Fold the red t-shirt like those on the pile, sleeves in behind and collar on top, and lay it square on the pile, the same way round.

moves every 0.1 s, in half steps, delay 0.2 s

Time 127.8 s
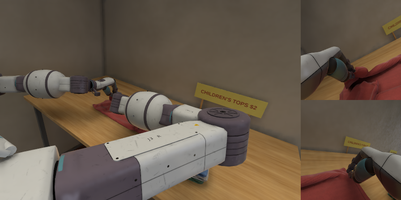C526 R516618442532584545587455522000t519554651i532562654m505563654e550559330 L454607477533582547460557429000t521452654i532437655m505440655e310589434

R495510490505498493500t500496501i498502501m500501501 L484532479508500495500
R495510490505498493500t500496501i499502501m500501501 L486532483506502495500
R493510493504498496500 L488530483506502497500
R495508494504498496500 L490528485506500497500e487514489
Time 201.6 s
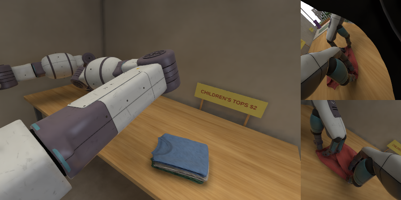C526 R443623459502600502566497575021t522538653i530578654m506578654e511536370 L419623490496600505430494571012t522458653i530426654m506426654e323580439

R511502491500494500500
R509504491500494500500m500500501
R509504491500494502500
R509504489498494502500 Lm499499501
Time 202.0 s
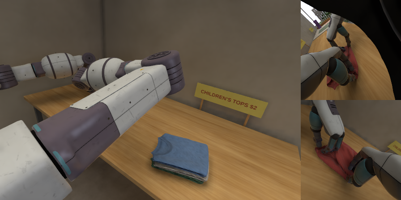C526 R445624457502600502563497577020t522538653i530578654m506578654e514535368 L419623490496600505430494571012t522458653i530426654m506426654e323580439

R511502489498494500500i500500501
R509502491500494500500
R509504491500494500500m500500499
R509504491500494500500 Li501498501
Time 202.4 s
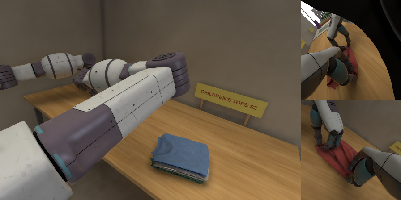C526 R447624454501600502560498580021t522538653i530579655m506578655e518536365 L419623490496600505430494571012t522458653i530426654m505426655e323580439

R509504491500494500500 Lm500499500
R507504493i500499499 Lm501499500
R508504495498496500500
R506504495 Li500497501
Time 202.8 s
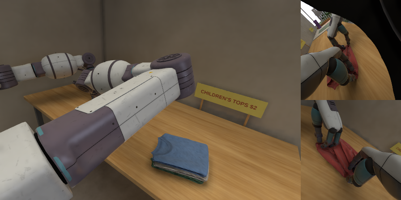C526 R448624452501600503556497583021t522538653i530579655m506578654e521536362 L419623490496600505430494571012t522458653i530426655m505426655e323580439

R504502496500498500500
R502502498500498500500 Lm500499501
Li499497501
hold
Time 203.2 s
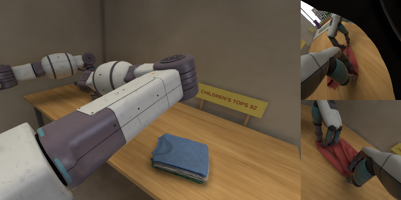C526 R450624451501600502554497584020t522538653i530578654m506578654e523536361 L419623490496600505430494571012t522458653i530426655m506426654e323580439

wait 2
R500498502t500496500i499504500m500504500 L498506500t500503500i500493501m500496500
R502492502t500493500i499508500m500507500 L498502502t500507500i500489501m499491500
R502488500498500500500t500490500i499513500m500510500 L500496502t500510500i500484500m499487500
R500484500t500491500i500511500m500509500 L502488500t500511500i500482500m500484500
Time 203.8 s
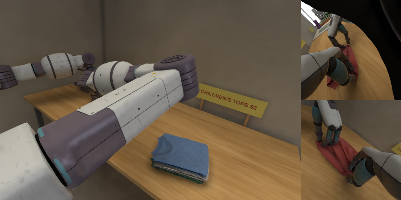C526 R450624451501600502554498584022t522537653i530579654m506579654e523536361 L419623490495600505430493571013t522459653i529425655m506425655e323580439

R500480500498498502500i501505500 L500482500t500510500i500482499m500484499
R502476500498496502500 L500478502t500507500i500488499
R502474500498496502500e501480492 L500476502i500501499m500499500
R502472500498496500500e501480492 L502472502500500502500i500507500m500505501
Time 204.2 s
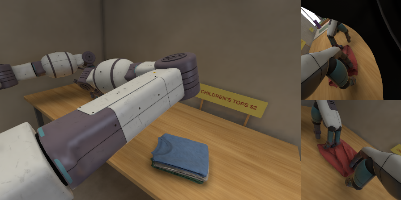C526 R450621451501600501553499585044t521526653i529592654m506590654e523534360 L419620490495600505430493571044t521471653i530405655m506407654e323579439

R502468500498494500500e505484489 L502470504i500508501m500506501
R502468500500490500500e509488487 L507470505502498502500
R504466502500484500500e512486483 L511468507502494502500i500502500
R506466503500480500500e516486478 L513470509502492504500
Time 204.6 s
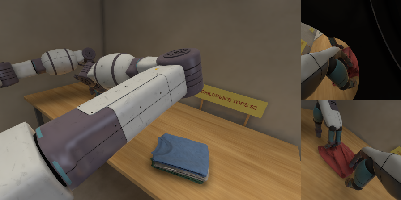C526 R450615450500600500550500587045t521526653i530591655m506591654e524531358 L419615491494600505430493571047t521475653i529407655m506408655e324577440

R509464507500474500500e522488474 L516470515504490504500
R509466507500470502500e523492472 L520470518505490506500
R511466507500466502500e529496467 L522470520505488506500
R511468507502464502500e527500469 L522474518505486506500
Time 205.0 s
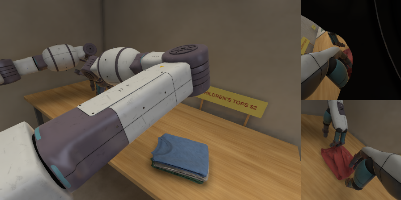C526 R451607451501600500536500593045t521526653i530591655m506591654e527528353 L421608493492599507426490567045t521475653i530409655m505409655e327573441

R511468509502464502500 L522472520507486505500
R509472509500464500500 L522476520507486505500
R511474509500468500500 L522480518505488506500
R509476509500470502500 L520482516505488506500
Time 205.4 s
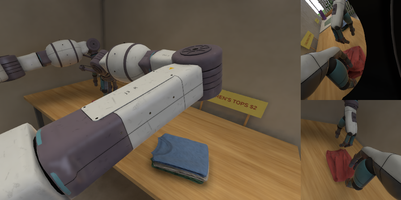C526 R453600453500600500511500599045t521526653i530591655m506591654e533527347 L426602497487599509421484559045t521475653i530409655m505409655e332568442

R507482507500474502500 L516486515502490504500
R507486505500480502500e507502491 L511488511502492504500
L507492505
hold
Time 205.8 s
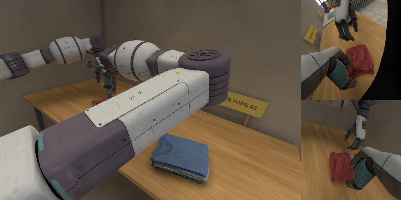C526 R455595455500600500488500599045t521526653i530591655m506591654e536529344 L430598501482598510416480551045t521475653i530409655m505409655e338565443

R500500500500500500500
hold
hold
R506498495t500499500i500501500m500501500 L502500500500498500500t500502500i500498500m500498500
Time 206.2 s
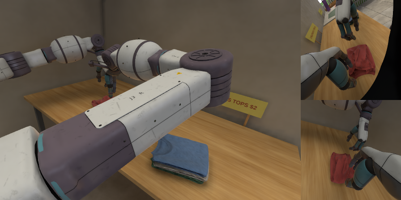C526 R455594455500600500484500599045t521526653i530591655m506591654e536528343 L431597501481598511416478550045t521475653i530409655m505409655e339564443

R511498491t500495500i500504500m500505500 L504500498500496498500t500505500i500495500m500495500
R515496488500502500500t500492500i500507500m500507500 L506500495500494498500t500509500i500492500m500492500
R515496486m500506500 L503500494500494498500t500511500i500490500m500490500
R517494484500502500500 L505500493500494498500t500511500i500489500m500489500e490496499
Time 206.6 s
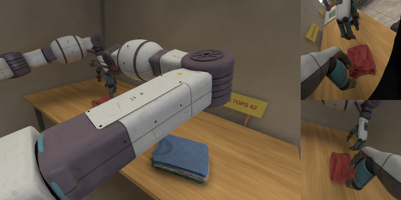C526 R457594454500600500484500599048t521524653i530593655m506592654e537528342 L431597501482598510415479548049t521477653i530407655m505407655e339565443

R518496482500502500500 L505500493500492498500t500508500
R522494480500504500500 L505500491498490498500
R524494480500504500500 L507502491498490498500
R526494477500504500500e515494472 L507500491500490496500
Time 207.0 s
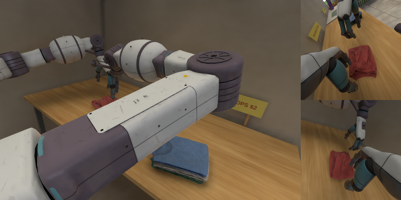C526 R460593451500600500485500599060t521518653i530598654m506598654e540528338 L432597500482598509412480544074t521489653i530395655m505395655e337564443

R528494475e515488468 L507500491500488496500
R527492471500504500500e517492466 L507500489500486496500
R531494469498506498500 L509502487500486496500
R533492469498506498500 L509500489500486496500
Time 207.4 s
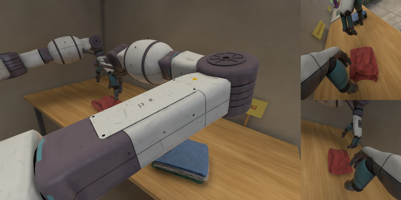C526 R466592446500600501488499599060t521518653i530598654m506598654e543527332 L434597498484598507409482537077t521491653i530394655m505393655e334565443

R535492466500504500500 L509502487498484496500
R537492464500504500500 L509502487498484496500
R538492462498506500500e523498449 L511502487500482496500
R538490460498508500500e521498450 L513502485500482496500
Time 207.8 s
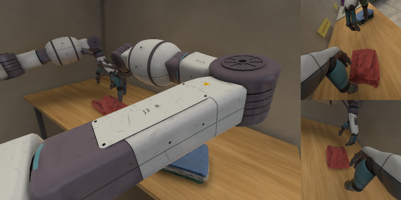C526 R472590439500600500492500600060t521518653i530598654m506598654e548527323 L436597495485599504405485526077t521491653i530394655m505393655e331567442

R540490458500508500500e519498448 L510502483500480496500
R542490456500506500500 L510502483500478496500
R544490453498506500500 L512502483500478496500
R545490451498508500500 L514502482500478496500
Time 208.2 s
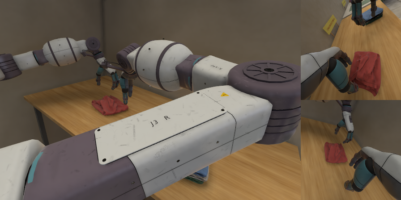C526 R481588430500600501497499600060t521518653i530598654m506598654e552527312 L438598492487599502402487513077t521491653i530394655m505393655e327568442

R547490451500510498500e518504436 L514504481499476494500
R549490445500510498500e517510432 L514506479501472494500
R552486441498510500500e523532425 L516508476501468494500
R556488436498510500500e521538424 L519512472502464496500
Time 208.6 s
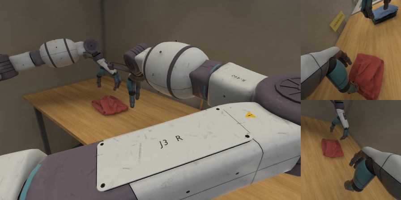C526 R490586419500600501503499600060t521518653i530598654m506598654e556529298 L441598488490600500401490495077t521491653i530394655m505393655e323569441

R558490434498510500500e514524418 L521514472502464496500
R556488432498512500500 L519514472501464494500
R553486430498512500500e508532419 L517516472501464494500e488498497
R552486435500512498500e507542425 L518518474502464496500
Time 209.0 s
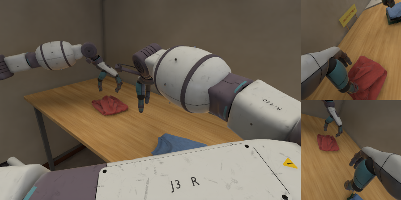C526 R502583406500600501511499599060t521518653i530598654m506598654e560535281 L445601482494600499405494470077t521491653i530394655m505393655e319569440

R552490437500510498500e502534423 L518518476502466496500
R548492439498510500500 L516518478504472496500
R544492441498510500500 L512520481502476498500
R539492450498510500500 L509520485502480498500
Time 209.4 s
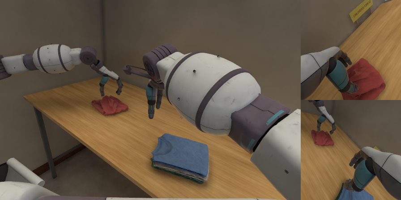C526 R513581391500600501519499598060t521518653i530598654m506598654e561543263 L449604477498600499416498446077t521491653i530394655m505393655e318569439

R534494454498508500500 L507520489502486500500
R530496461498506498500 L503518494502492500500
R527496465500506498500 L504516496500494500500
R525496467502506500500 L502516498500496500500
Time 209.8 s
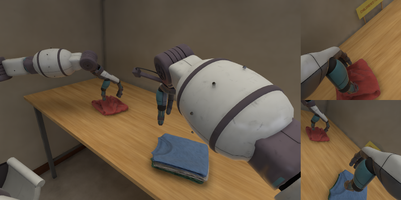C526 R521579379500600500526500597060t521518653i530598654m506598654e560547250 L451608474500600500425500433077t521491653i530394655m505393655e318571439

R523496470504504500500 L502518498500498500500
R519498472506504497500 L500518498502498500500
R518498474506504497500 L500516498
R516498476506504497500 L500516498500498500500
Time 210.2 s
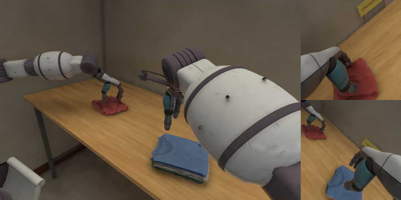C526 R527578372500600502530498596060t521518653i530598654m506598654e558551240 L452612473500600500428500431077t521491653i530394655m505393655e319573439

R514498479508504497500 L500516500
R512498481508504497500 L500516500500498500500
R510498483506502497500 L500516498
R511500485506502497500 L500514498
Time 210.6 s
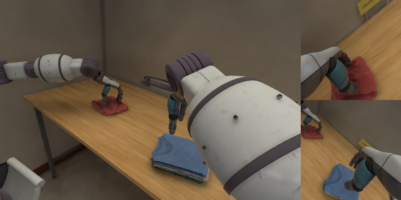C526 R530578367503600507532492594060t521518653i530598654m506598654e555555232 L452616473500600501429501430077t521491653i530394655m505393655e319574439

R509500487508502497500 L500514500
R507500487506502499500 L502512500
R505500489506502499500 L502510498
R505500491 L500508500e498498500
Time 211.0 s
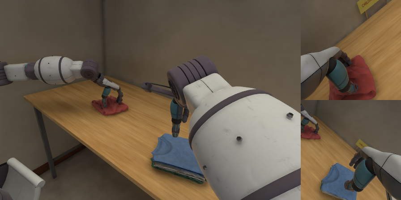C526 R532578364505599512534487593060t521518653i530598654m506598654e553558226 L452619472501600501429501430077t521491653i530394655m505393655e319576439

R503500494504500498500 L498508500e498496500
hold
L500502500
hold
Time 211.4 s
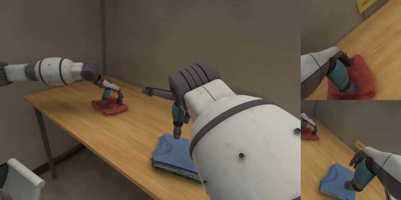C526 R533578362506599516534483592060t521518653i530598654m506598654e551559222 L452621472500600501429501430077t521491653i530394655m505393655e318576439

hold
Lm501500500
hold
L500504500
L500506500
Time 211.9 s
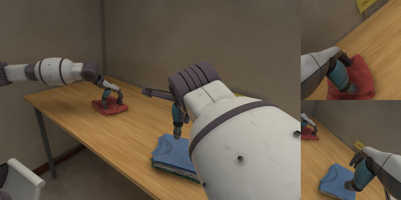C526 R533578362506598516534483592060t521518653i530598654m506598654e551559222 L452621472501600501429501430077t521491653i530394655m506393655e318576439

L500506500
L500506500
hold
L500504500m499499499
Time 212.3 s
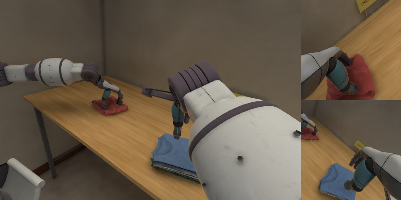C526 R533578362506598516534483592060t521518653i530598654m506598654e551559222 L452622472501600501429501430077t521491653i530393655m506393655e318577439

hold
L500504500
L500504500t501499500
L500504500m500500501
R500500500 L500504500i501500500
L500506500500498500500
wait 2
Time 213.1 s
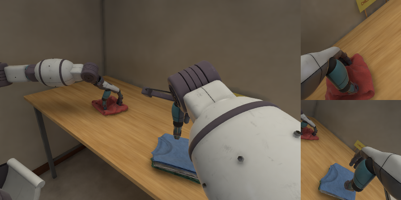C526 R533578362506598516534483592060t521518653i530598654m506598654e551559222 L452622472501600501429501430077t521491653i530393655m505393654e318577439

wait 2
L504504498500502500500i500501500
L507506493500504500500i499501500m501499501
L513506489500508500500
L517506484500510500500
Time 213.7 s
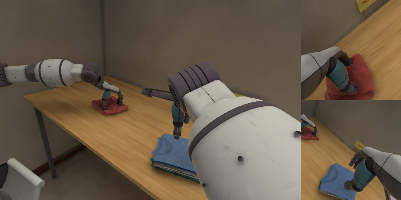C526 R533578362506598516534483592060t521518653i530598654m506598654e551559222 L452623472501600502429502430077t521491653i530393655m505393654e318577439

L518506480498510500500
L520506478498512500500
L522506476498512500500
L523506474500514500500
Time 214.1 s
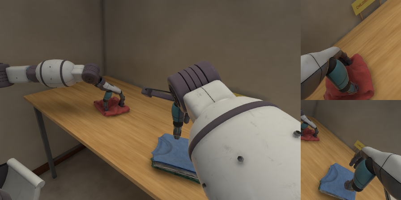C526 R533578362506598516534483592060t521518653i530598654m506598654e551559222 L455623469501600502424502435077t521491653i529393655m506393655e320578439

L525506469500516500500i501500500
L527506467498516500500
L529506465498516498500m500500499
L529506465498518498500
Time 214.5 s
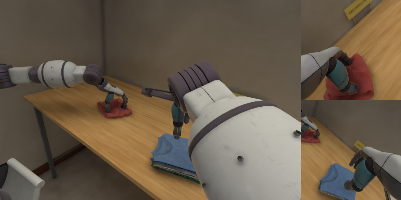C526 R533578362506598516534483592060t521518653i530598654m506598654e551559222 L460623463501600502418502443077t521491653i530393655m506393655e323579439

L528506463498520500500
L530506459498520500500
L532506457500520500500
L530506455500520500500m500500501
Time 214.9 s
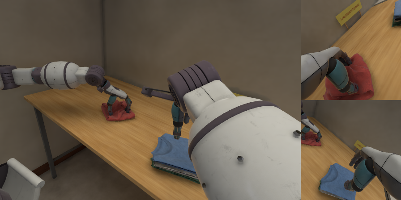C526 R533578362506598516534483592060t521518653i530598654m506598654e551559222 L466623455502600501411502454077t521491653i530393654m506393654e327580440

L529506451498522500500
L529506451498522500500
L527506449498522500500
L527506447498524500500
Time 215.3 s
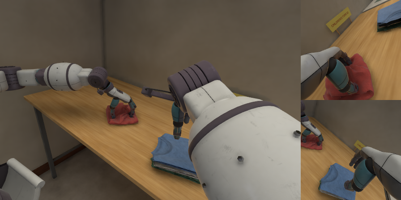C526 R533578362506598516534483592060t521518653i530598654m506598654e551559222 L472623446502600501405502469077t521491653i530393654m506393654e332581441

L525506445498524498500i499500500
L525506445498524498500m500499501
L521506446500524500500
L519506446500524500500
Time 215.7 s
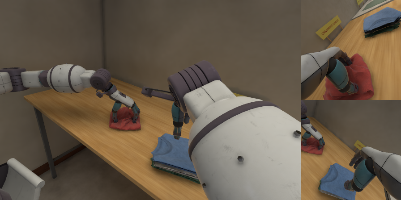C526 R533578362506598516534483592060t521518653i530598654m506598654e551559222 L478623434502600501401502485077t521491653i530393654m506394654e337582441

L517506446498524500500
L515506446498524500500i501500501m500499500
L511506447498524500500t502499501
L509506447498524500500
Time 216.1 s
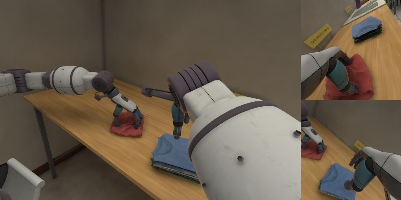C526 R533578362506598516534483592060t521518653i530598654m506598654e551559222 L482623423502600501400502502077t521491653i529393654m506393655e342584441

L507506449498522500500
L503506451498522500500t501498500i500499500m500501500
L501506452498522500500t500492499i500502499m500503499
L499506454498522500500t501486499i500506499m500505499
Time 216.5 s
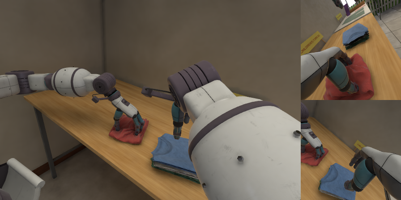C526 R533578362506598516534483592060t521518653i530598654m506598654e551559222 L483623413502600500402502519077t521491654i530393655m505393655e346585441

L496506456500520500500t501485499i500508499m500506499
L494506458500520500500t501490499i500507500m500506500
L492504461498518500500t501495500m500506500
L490504463498518500500t501499500i500503500
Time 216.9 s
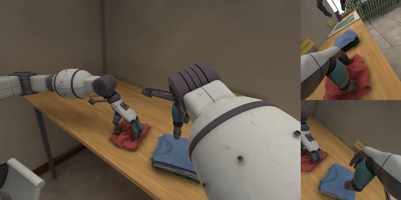C526 R533578362506598516534483592060t521518653i530598654m506598654e551559222 L483623403502600500406502534059t521478653i530399654m505399654e349586441

L490506465498516500500m501504501
L489504469498516500500
L489504471498514500500t501501500
L487506473500514500500m500502500
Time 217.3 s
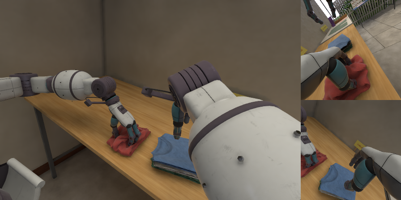C526 R533578362506598516534483592060t521518653i530598654m506598654e551559222 L481623396502600499411502545053t521477653i530403654m506404654e350588441

L487506475500512502500
L488506479498510502500m500501500
L490506481498510500500
L490506483498510500500
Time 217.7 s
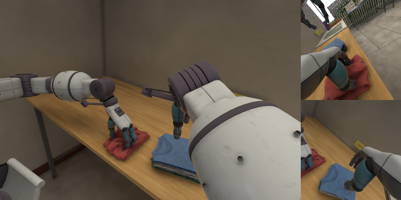C526 R533578362506598516534483592060t521518653i530598654m506598654e551559222 L478623391502600500415502553053t521478653i530403654m506406654e351589441

L491506487
hold
L498504498500502500500
hold
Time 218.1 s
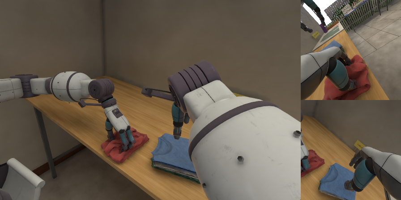C526 R533578362506598516534483592060t521518653i530598654m506598654e551559222 L476624388502600499418502558053t521478653i530404654m506406654e351589440

Lt500501500
L500506498
Lt500501501
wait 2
L498506498t501504500i500497500m500497500
L496506496t501512501i500489501m500488501
L495506494500498500500t501518500i500484500m500482500
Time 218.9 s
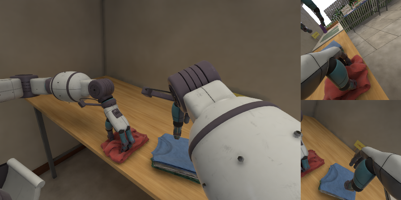C526 R533578362506598516534483592060t521518653i530598654m506598654e551559222 L476623387502600499419502558053t520478653i530404654m506406654e351589440

L493506493t501518500i500485500m500483500
L493506493t501515499i500489499m500487499
L493506491498498500500t501510499m500491500
L491504489t501508499i501496500
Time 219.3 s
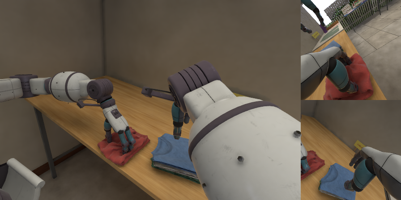C526 R533578362506598516534483592060t521518653i530598654m506598654e551559222 L476624386502600499418502558083t521493654i530389655m506390654e350589440

L489504489500498500500t502505499
L489504489500498500500t502502500m501497500
L491502487500496500500t501493501i500504500m500501500
L491502487t501487501i500508500m500504500
